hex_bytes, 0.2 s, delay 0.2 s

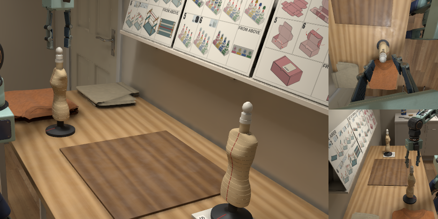R -361 286 1457, 0 100 0, -65 0 -76, 61. Base. Camera 634, 2 33 94, 100 -7 0

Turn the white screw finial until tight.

8AA8656778008008007DC800800800
